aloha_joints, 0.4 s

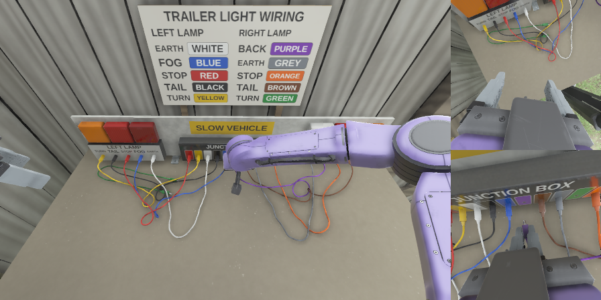R joints 109 19 58 98 -90 -64 102, 574 -34 75, 50 3 -87, 7 -100 0, 11. L joints 136 102 81 122 -28 -129 40, 375 407 303, 32 -20 -92, -54 -84 0, 80. Torso joints 748. Base. Head 0 46. Camera 130 1 625, 69 1 -72, 1 -100 0
[2.374, 1.779, 1.413, 2.128, -0.482, -2.257, 0.692, 0.85, 1.903, 0.327, 1.007, 1.711, -1.575, -1.125, 1.777, 0.12, 0.748, 0.000, 0.000, 0.000, 0.008, 0.809]

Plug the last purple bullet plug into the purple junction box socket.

[2.374, 1.780, 1.414, 2.129, -0.481, -2.258, 0.692, 0.85, 1.864, 0.278, 0.993, 1.604, -1.566, -1.112, 1.793, 0.00, 0.748, 0.000, 0.000, 0.000, 0.008, 0.809]
